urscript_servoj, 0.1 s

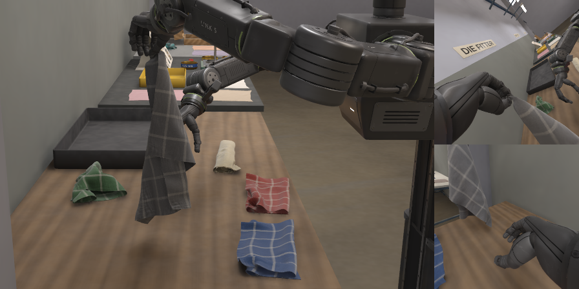R joints 65 66 -81 113 94 -34 25, 467 -144 160, -24 53 -81, 91 40 -1, 38, tips 12 14 105, 18 65 106, 3 64 106, -10 65 102, -23 67 92. L joints 100 53 -83 106 115 -37 -16, 530 66 417, 22 -45 -87, -38 78 -50, 0, tips 12 -41 101, 19 -47 105, 4 -45 104, -10 -43 102, -24 -45 92. Torso joints 810. Base. Camera 445 1259 570, -4 -96 -27, -100 3 1
servoj([1.1366, 1.1520, -1.4191, 1.9805, 1.6409, -0.5979, 0.4435]) # right
rq_move(134) # right
set_thumb([0.012, 0.014, 0.105]) # right
set_index([0.018, 0.065, 0.106]) # right
set_middle([0.003, 0.064, 0.106]) # right
set_ring([-0.010, 0.065, 0.102]) # right
set_little([-0.023, 0.067, 0.092]) # right
servoj([1.7525, 0.9285, -1.4451, 1.8455, 2.0111, -0.6506, -0.2749]) # left
rq_move(255) # left
set_thumb([0.012, -0.041, 0.101]) # left
set_index([0.019, -0.047, 0.105]) # left
set_middle([0.004, -0.045, 0.104]) # left
set_ring([-0.010, -0.043, 0.102]) # left
set_little([-0.024, -0.045, 0.092]) # left
set_torso([0.810])
set_base([0.000, 0.000, 0.0000])

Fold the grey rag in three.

servoj([1.1296, 1.0724, -1.3533, 1.8452, 1.8752, -0.6657, 0.2469]) # right
rq_move(139) # right
set_index([0.018, 0.064, 0.106]) # right
set_ring([-0.010, 0.064, 0.102]) # right
set_little([-0.023, 0.066, 0.092]) # right
servoj([1.6774, 0.9022, -1.3602, 1.7909, 2.1566, -0.7359, -0.4710]) # left
set_thumb([0.015, -0.051, 0.096]) # left
set_index([0.017, -0.038, 0.101]) # left
set_middle([0.004, -0.042, 0.103]) # left
set_ring([-0.010, -0.044, 0.102]) # left
set_base([0.000, 0.000, 0.0001])
